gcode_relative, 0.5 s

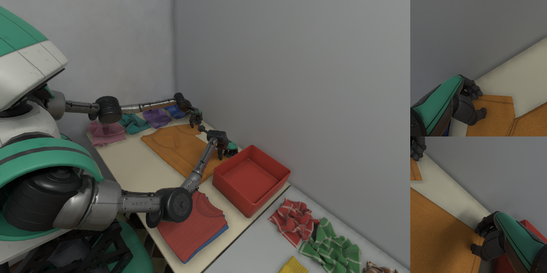R 682 -141 17, 0 0 -100, 100 9 0, 25, tips 15 27 124, 21 67 125, 4 67 125, -12 67 122, -28 69 109. L 736 145 18, 0 0 -100, -100 -10 0, 28, tips 15 -26 124, 21 -69 125, 4 -68 125, -13 -69 122, -28 -71 109. Base. Camera 110 -562 707, 55 54 -63, 74 -67 8

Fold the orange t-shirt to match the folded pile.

T1 G91 G1 X0.6 Y0.2 Z-3.5 A0.0 B0.0 C0.0 S24.9
T2 G91 G1 X-0.3 Y-0.4 Z-5.9 A0.0 B0.0 C0.0 S28.8
T2 M100 (thumb) 0.8 1.7 -0.1
T2 M100 (index) -1.0 -0.4 -0.1
